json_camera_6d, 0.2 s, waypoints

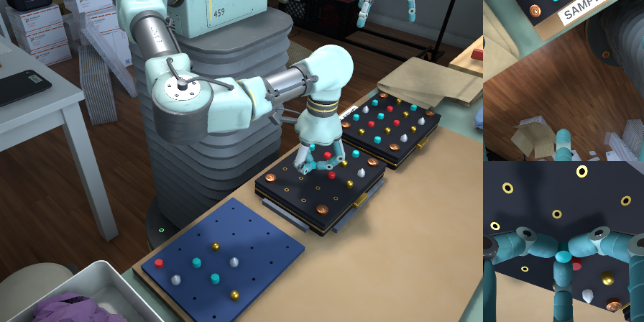R 156 13 862, -1 76 65, 69 -46 56, 13, tips 0 -14 132, 12 7 132, -13 7 132. L 352 -380 1007, -1 76 64, -70 46 -55, 142, tips 0 82 147, 71 -41 147, -71 -41 147. Base. Camera 661, 1 -76 -64
{"right": {"position": [0.156, 0.013, 0.862], "rotation": [-0.725, -0.448, 0.523, 0.689, -0.465, 0.557], "gripper": 0.013, "thumb": [0.000, -0.014, 0.132], "index": [0.012, 0.007, 0.132], "middle": [-0.013, 0.007, 0.132]}, "left": {"position": [0.352, -0.380, 1.007], "rotation": [0.717, 0.454, -0.529, -0.697, 0.458, -0.552], "gripper": 0.142, "thumb": [0.000, 0.082, 0.147], "index": [0.071, -0.041, 0.147], "middle": [-0.071, -0.041, 0.147]}, "base": [0.000, 0.000, 0.000]}

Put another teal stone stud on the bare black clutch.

{"right": {"position": [0.166, -0.003, 0.886], "rotation": [-0.725, -0.449, 0.522, 0.689, -0.466, 0.555], "gripper": 0.000, "thumb": [0.000, -0.013, 0.131], "index": [0.009, 0.005, 0.130], "middle": [-0.010, 0.005, 0.130]}, "left": {"position": [0.352, -0.380, 1.007], "rotation": [0.717, 0.455, -0.528, -0.697, 0.458, -0.552], "gripper": 0.142, "thumb": [0.000, 0.082, 0.147], "index": [0.071, -0.041, 0.147], "middle": [-0.071, -0.041, 0.147]}, "base": [0.000, 0.000, 0.000]}
